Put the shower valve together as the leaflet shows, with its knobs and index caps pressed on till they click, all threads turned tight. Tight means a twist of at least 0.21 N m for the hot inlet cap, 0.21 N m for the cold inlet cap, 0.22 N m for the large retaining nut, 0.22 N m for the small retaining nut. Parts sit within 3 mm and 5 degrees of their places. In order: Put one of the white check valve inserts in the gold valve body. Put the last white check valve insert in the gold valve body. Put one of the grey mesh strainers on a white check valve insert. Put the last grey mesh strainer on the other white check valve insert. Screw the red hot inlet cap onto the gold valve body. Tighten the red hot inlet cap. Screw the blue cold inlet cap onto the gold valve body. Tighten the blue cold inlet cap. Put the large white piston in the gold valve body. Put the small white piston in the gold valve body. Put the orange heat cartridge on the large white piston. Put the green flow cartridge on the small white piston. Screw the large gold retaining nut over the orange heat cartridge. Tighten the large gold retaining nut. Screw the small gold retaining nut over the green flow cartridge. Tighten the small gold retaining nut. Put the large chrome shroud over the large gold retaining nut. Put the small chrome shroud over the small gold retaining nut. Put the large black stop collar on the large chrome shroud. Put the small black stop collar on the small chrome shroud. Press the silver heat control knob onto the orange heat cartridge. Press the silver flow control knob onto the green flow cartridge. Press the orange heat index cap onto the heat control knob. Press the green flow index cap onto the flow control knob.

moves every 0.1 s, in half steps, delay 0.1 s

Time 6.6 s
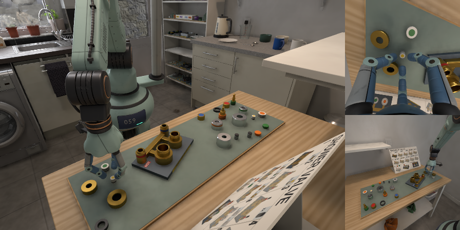C531 R458603351500600500589500546028t500478647i519511647m481511647e452488420

R497514501
R497524501
R499530502
R500524500
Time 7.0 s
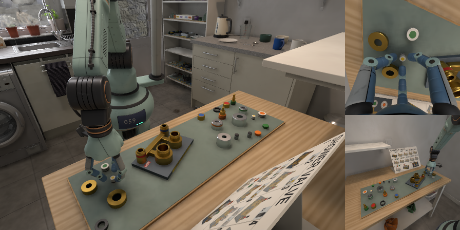C531 R457607351500600500589500547028t500478647i519511647m481511647e452489419

R500514500
hold
hold
R500500500t500506500i495497500m504498500
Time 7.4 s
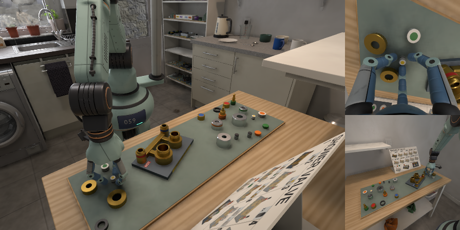C531 R457609351500600500589500547028t500478647i519511647m481511647e452490417

hold
Rt500506500i495497500m504498500
Rt500506500i495497500m505497500
Rt500506500i495497500
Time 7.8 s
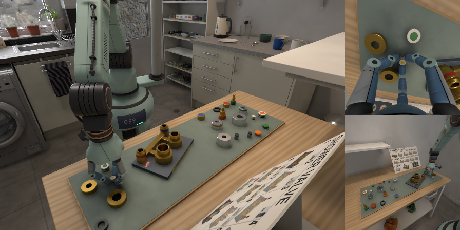C531 R457609351500600500589500547017t500484647i514508647m485509647e452490417

Rt500506500i495497500m505497500
Rt500502499i498499499m502499499
Rt500504497i494496496m506497497
Rt500507495i490494493m510494494
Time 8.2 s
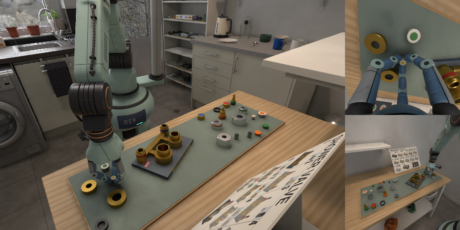C531 R457609351500600500589500547012t500487647i512507648m487508647e452490417

Rt500509495i488493492m512493493
Ri488494494
Ri489494494m511494494
hold
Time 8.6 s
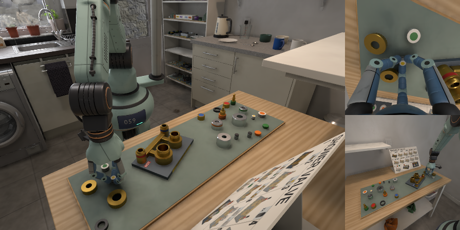C531 R457609351500600500589500547010t500488646i511506646m487507646e452490417

hold
R502480501
R510456507
R530440529
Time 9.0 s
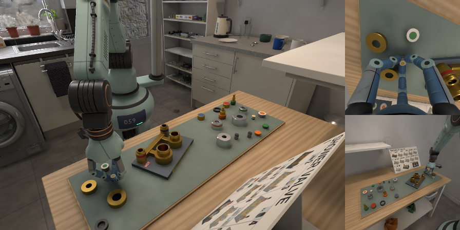C531 R458606351500600500589500546010t500488646i511506646m487507646e452490418

R552436552
R562442562
R564452563
R553476550
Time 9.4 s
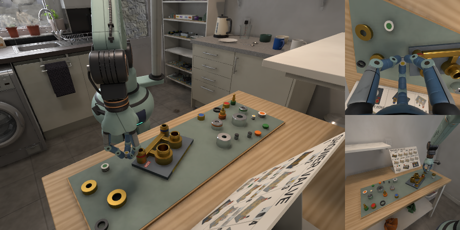C531 R469593363500600499589500546010t500488646i511506646m487507646e455480430

R536498535
R519504519
hold
hold
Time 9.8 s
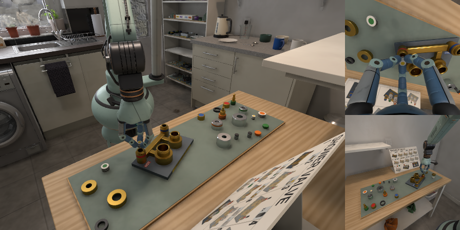C531 R476592369500600500589500546010t500488646i511506646m487507646e457477436

hold
R498508499
R496516498
R498518499
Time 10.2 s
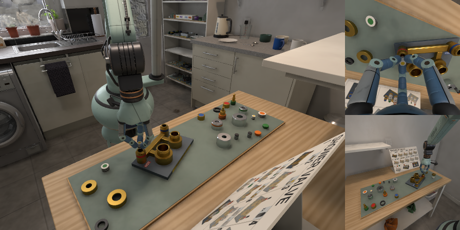C531 R475593369500600500589500546010t500488646i511506646m487507646e457477435

R500514500
R499510502
R499508502t500506498i492495496m509496496
Rt500502499i497498499m503499499
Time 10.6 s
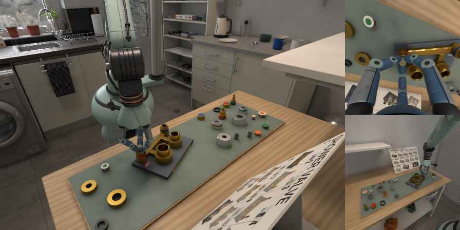C531 R475596369500600500589500546010t500488646i511506646m487507646e457478434

R500504500t500499500i501500500m499500500
Rt500497500i503502500m497501500
Rt500495499i504503499m495502500
Rt500494500i505503499m494503500
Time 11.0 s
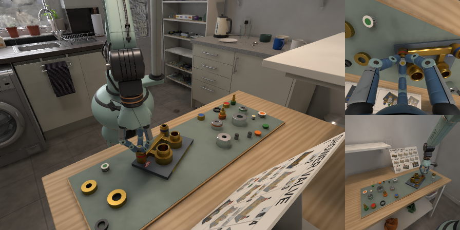C531 R475596369500600500589500546014t500486646i513507647m486508646e457478434

Ri504502500m497502500
Ri502501500m500501500
hold
hold
R511484506500502500500t500497500i502502500m498501500
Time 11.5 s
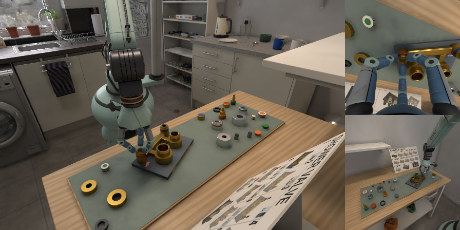C531 R475596369500600500589500546023t500481647i517509646m483510646e457478433

R525470513500504500500
R554476530499508502500t500498500
R583490548500512500500
R596498554500514500500
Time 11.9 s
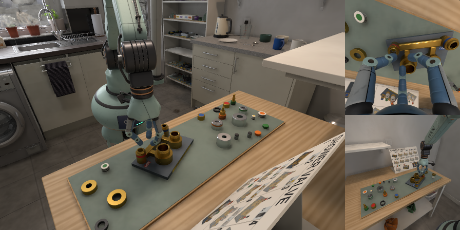C531 R484592374499600500591501542028t500478647i519511646m481511646e459476437

R596500554500514500500
R596500554501514498500
R595500552501514498500
R597504553501514498500
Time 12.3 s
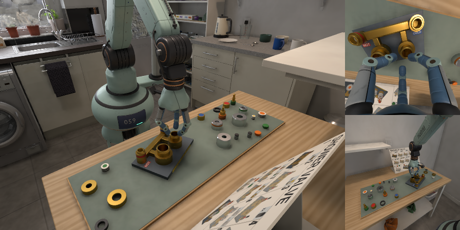C531 R505592386499600499595501532028t500478647i519511646m481511646e465475442

R597506555501512498500
R596508554501512498500
R595510552501514498500
R597512553501514498500
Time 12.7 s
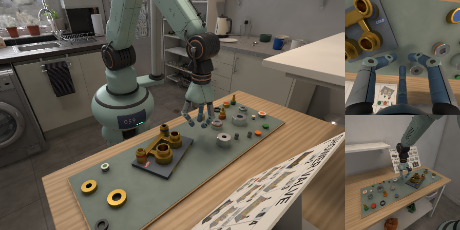C531 R527593398499600499597501522028t500478647i519511646m481511646e474477444

R596512554501514498500
R596512554501514498500
R595510552501514498500
R595512552500514500500
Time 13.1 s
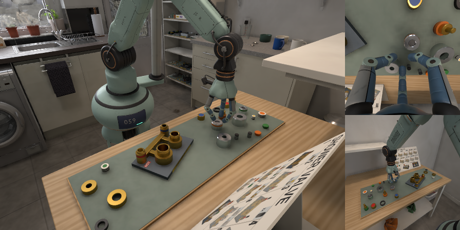C531 R548596410499600499599501512028t500478647i519511646m481511646e485482446

R595512552500512500500
R596512554501512498500
R594512553501514498500
R594514553501514498500
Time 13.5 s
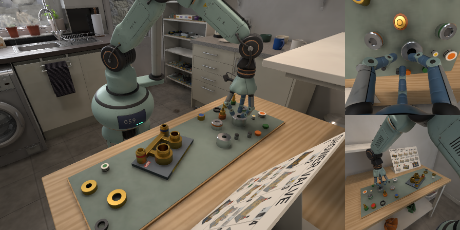C531 R566598420499600499600501503028t500478647i519511646m481511646e498490449

R591518550501512498500
R568524538501510498500
R543526525
R521516511499502497500
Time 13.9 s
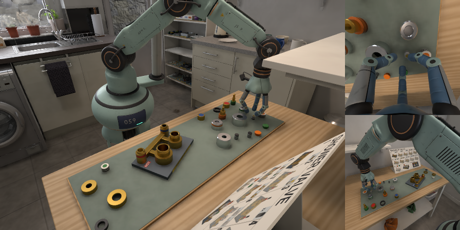C531 R586602431499600500600501493028t500478647i519511646m481511646e510501453

hold
hold
hold
R498518499
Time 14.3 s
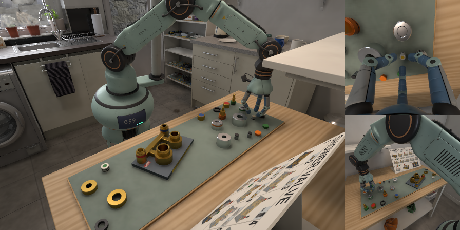C531 R588604432500600500600500492028t500478647i519511646m481511646e512503453

R499532497503500499500
R501526498
R501514498
hold
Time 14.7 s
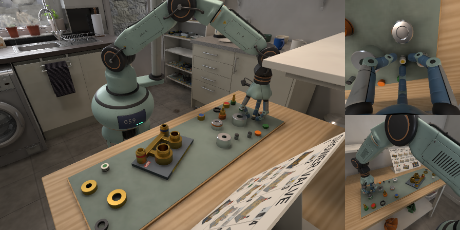C531 R588609432500600501600500492028t500478647i519511646m481511646e513506452

hold
Rt500505500i496497500m504498500
hold
Rt500505500m504498500
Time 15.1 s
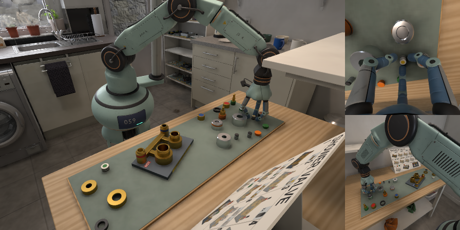C531 R588609432500600501600500492024t500480647i518510646m482510646e514506452

Rt500505500i496498500m504498500
Rt500505500i496498500m504498500
Rt500505500i496498500m504498500
Rt500505500i496497500m504497500
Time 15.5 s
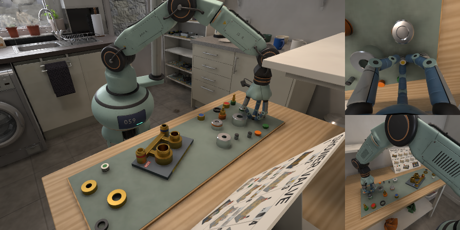C531 R588609432500600501600500492014t500486647i513508647m487508647e514506452

Rt500501499i499499499m501499499
Rt500504498i495497497m505497497
Rt500507496i490495494m509494494
Rt500509496i489494494m511494494
hold
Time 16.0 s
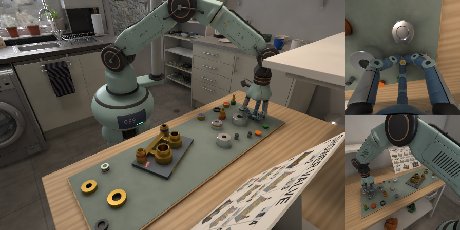C531 R588609432500600501600500492011t500488647i512507646m488507646e514506452

hold
R500474500
R494450499t500507496
R469440491
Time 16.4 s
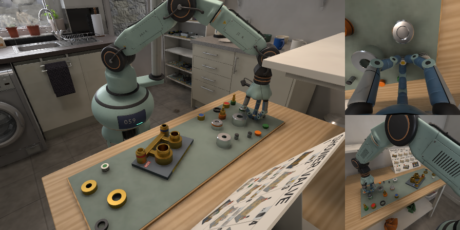C531 R587607432500600501600500492010t500488646i512507646m488507646e513505452

R438444481
R413462473
R401484469
R395492468
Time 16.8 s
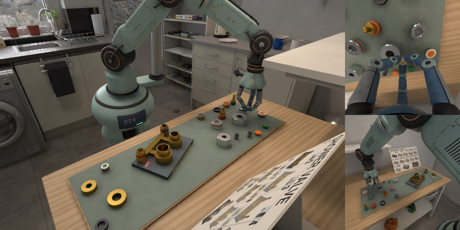C531 R575596428501600501600499493010t500488646i512507646m488507646e502492452

R395492468
R395492468
R395494468
R395494468
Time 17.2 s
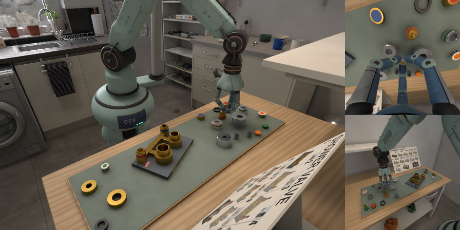C531 R555594422501600501600499493010t500488646i512507646m488507646e487482450

R396492466
R398492467
R395492468499500502500
R395492468
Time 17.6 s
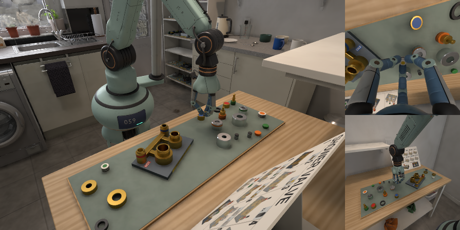C531 R529593414501600501600499493010t500488646i512507646m488507646e474474451

R395494468
R398494467
R402496467
R421500474
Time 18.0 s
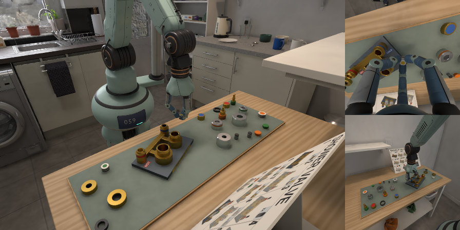C531 R506591406501600501600499493010t500488646i512507646m488507646e462470453

R444504482
R473504491
hold
hold
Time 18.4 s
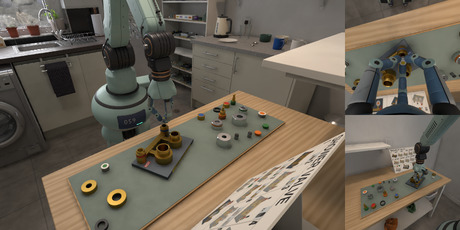C531 R493592402501600501600499493010t500488646i512507646m488507646e458469454

hold
R498508499
R498514499
R501516498
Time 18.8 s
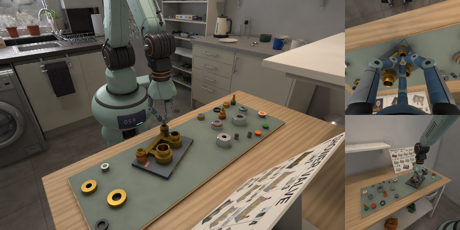C531 R493592402500600500600500493010t500488646i512507646m488507646e458469453

R500514500
R500510500
R500508500t500505497i492496496m508496496
Rt500502499i497499499m503498499
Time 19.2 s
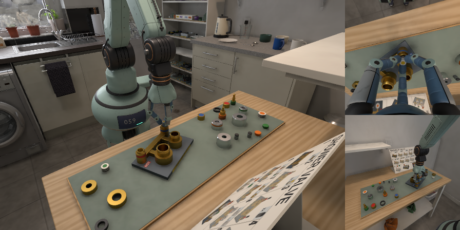C531 R493595402500600500600500493010t500488646i512507646m488507646e459470451

Rt500499500i501501500m499501500
Rt500497500i503502500m497502500
Rt500495500i504502500m496502500
Rt500496500
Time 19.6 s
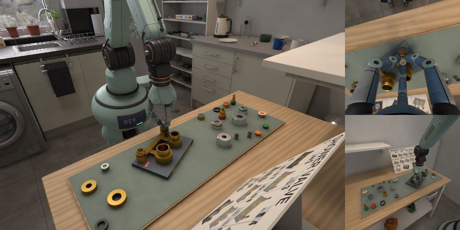C531 R493596402500600500600500493013t500487646i513508646m487508646e460470451

Rt500496500m498501500
hold
hold
Rt500499500m499500500
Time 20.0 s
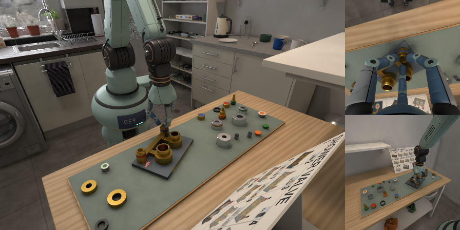C531 R493596402500600500600500493022t500481646i516509646m484509646e460470451

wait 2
R512488499500502500500t500497500i503502500m498502500
R528478499500504500500
R563482497500506500500
R595496495500508500500
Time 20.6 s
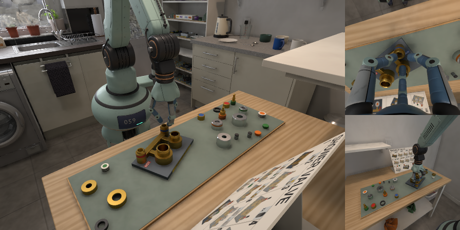C531 R498593402500600500600500490026t500479646i518511646m482511646e460470452

R609506494500510500500
R607508493500510500500
R607510495501510498500
R607512495499510497500
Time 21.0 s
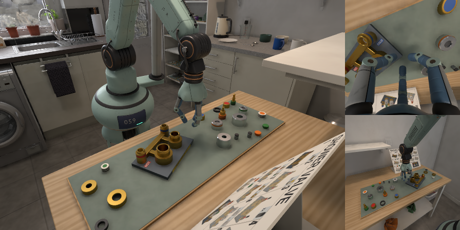C531 R521594401499600500599501483028t500478646i519511647m481511646e471475447

R607518495499508497500
R607522495499508497500
R605526494499510497500
R598526495500510500500
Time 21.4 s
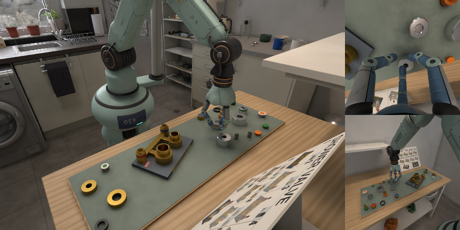C531 R544598400500600500597500476028t500478646i519511647m481511646e484484442

R577524495500506500500
R552522496499504497500
R523512499
R506504501
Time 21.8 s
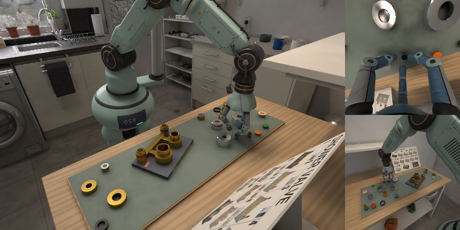C531 R559603399499600500596501472028t500478646i519511647m481511646e496495439

hold
hold
R501506498
R502514496
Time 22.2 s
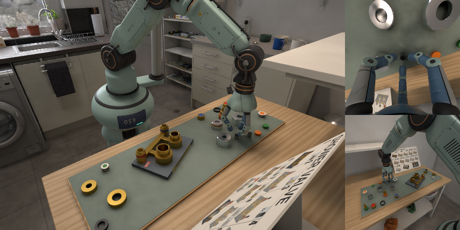C531 R560603399500600500596500472028t500478646i519511647m481511646e497495439

R502520496
R501524498
R498520499
R498512499
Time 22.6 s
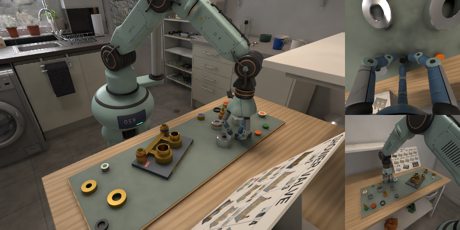C531 R560607398500600500596500472028t500478646i519511647m481511646e498497438

R500504500
hold
Rt500504500i496497500m503497500
hold
Rm504497500
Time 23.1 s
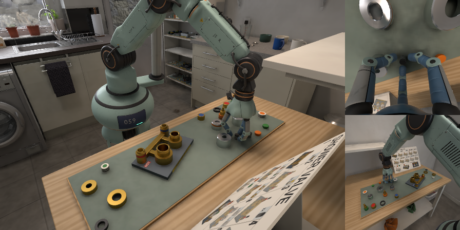C531 R560608398500600500596500472027t500479646i519511647m482511646e498498437

Rt500504501i495498500m504498500
Ri496498500m504498500
Rt500504500i496498500m504498500
Rt500505500i495497500m504498500
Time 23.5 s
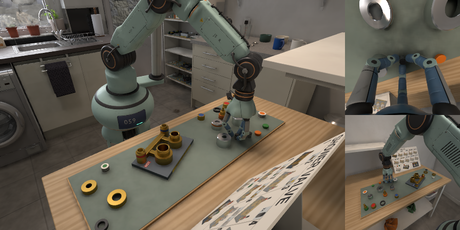C531 R560608398500600500596500472016t500484647i514508647m486508646e498498437

Rt500506500m504498500
Rt500502499i497498498m503499498
Rt500504497i493496495m507496496
Rt500507495i489493493m511493493
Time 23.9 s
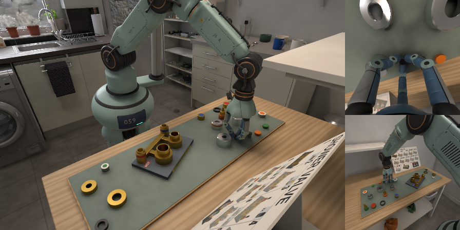C531 R560608398500600500596500472011t500487648i512507648m488507647e498498437

Rt500508495i489494493
Ri490494494
hold
hold
